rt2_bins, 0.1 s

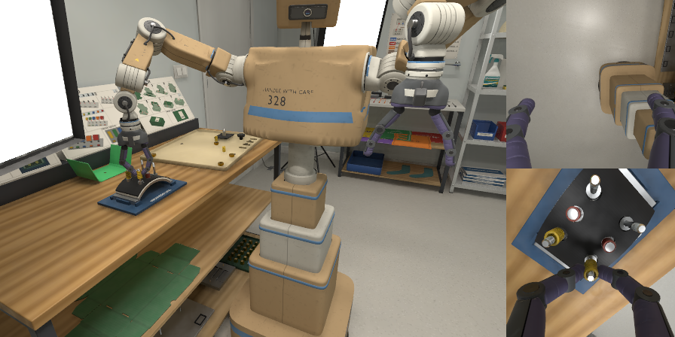R 377 -452 110, 0 1 -100, -63 78 0, 10, tips 0 -13 145, 0 13 146. L 389 332 285, 0 0 -100, 0 -100 0, 126, tips 0 75 146, 0 -74 147. Base. Camera 1020 297 485, -83 -41 -38, -44 90 -2

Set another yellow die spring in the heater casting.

0 128 128 126 128 128 128 255 128 128 128 128 128 128 128 128 128 128 128 128 0 128 128 128 128 128 128 128 128 128
